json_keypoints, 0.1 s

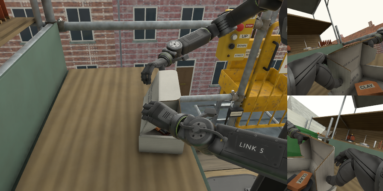R 509 -180 159, 22 64 -73, 79 33 53, 38, tips 13 14 104, 17 65 105, 3 64 105, -11 65 102, -23 67 91. L 528 17 161, 10 -68 -73, -72 46 -53, 34, tips 13 -20 104, 18 -69 106, 4 -64 105, -11 -60 102, -23 -62 92. Base. Camera 624 498 559, -9 -83 -56, -99 10 1
{"right": {"points": [482.2, -257.0, 246.6, 486.4, -189.3, 143.5, 531.8, -170.5, 173.9], "thumb": [13.0, 14.3, 104.5], "index": [17.4, 65.0, 105.0], "middle": [3.4, 64.4, 104.9], "ring": [-10.6, 65.1, 101.9], "little": [-22.8, 67.3, 91.3]}, "left": {"points": [516.1, 98.4, 248.3, 508.8, 29.7, 146.5, 547.7, 4.6, 175.1], "thumb": [13.1, -19.7, 103.9], "index": [17.8, -69.3, 105.5], "middle": [3.5, -64.2, 105.3], "ring": [-10.9, -60.1, 102.3], "little": [-23.0, -61.7, 91.9]}, "base": [0.0, 0.0, 0.000]}

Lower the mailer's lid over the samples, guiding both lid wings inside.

{"right": {"points": [479.6, -248.1, 248.4, 484.5, -180.4, 145.4, 530.2, -162.2, 175.7], "thumb": [13.2, 13.9, 104.5], "index": [17.7, 65.0, 104.8], "ring": [-10.5, 65.2, 101.9]}, "left": {"points": [517.4, 99.4, 248.3, 509.9, 30.6, 146.6, 548.4, 5.8, 174.8], "thumb": [14.2, -18.3, 104.8], "index": [17.7, -65.4, 105.4], "middle": [3.7, -62.9, 105.1], "ring": [-10.9, -59.9, 102.4], "little": [-23.1, -61.4, 91.9]}, "base": [0.0, -0.1, 0.000]}
